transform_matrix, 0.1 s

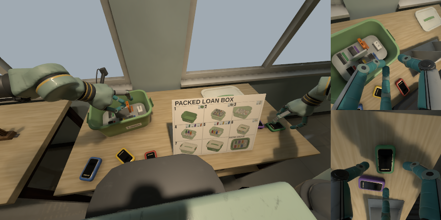R 370 -720 873, 0 5 -100, -89 46 3, 86, tips 0 -51 147, 44 26 146, -44 25 146. L 476 118 1041, 43 -44 -79, 3 -87 50, 23, tips 0 39 147, 8 -5 147, -9 -5 147. Base. Head -9 49. Camera 103 -14 1393, 65 -10 -76, -15 -99 0
right matrix: -0.463 -0.886 -0.004 0.370 -0.885 0.462 0.055 -0.720 -0.046 0.029 -0.999 0.873; gripper: 0.086; thumb: 0.000 -0.051 0.147; index: 0.044 0.026 0.146; middle: -0.044 0.025 0.146
left matrix: 0.900 0.025 0.434 0.476 0.235 -0.868 -0.437 0.118 0.366 0.496 -0.788 1.041; gripper: 0.023; thumb: 0.000 0.039 0.147; index: 0.008 -0.005 0.147; middle: -0.009 -0.005 0.147
base: 0.000 0.000 0.000
head: -0.150 0.851

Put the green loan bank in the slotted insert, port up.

right matrix: -0.465 -0.885 -0.004 0.371 -0.884 0.465 0.044 -0.721 -0.038 0.024 -0.999 0.869; middle: -0.044 0.026 0.146
left matrix: 0.900 0.025 0.435 0.476 0.235 -0.868 -0.437 0.118 0.367 0.496 -0.787 1.041; gripper: 0.024; thumb: 0.000 0.040 0.146
